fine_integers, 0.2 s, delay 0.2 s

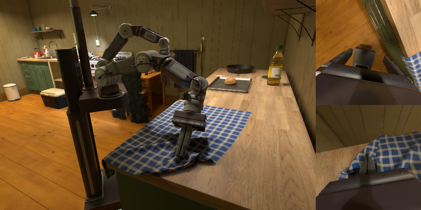R 248 -733 930, -52 -56 -64, -74 67 1, 2. L 438 -4 984, 0 0 -100, 0 -100 0, 110. Camera 52 -1214 1297, 24 90 -35, 96 -28 -5
24769,-73265,92987,9383,-21076,4213,247,43763,-425,98352,-31398,-12,30,11000

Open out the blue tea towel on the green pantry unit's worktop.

24490,-74071,94199,9396,-21069,4186,424,43755,-441,98364,-31406,-12,15,11000
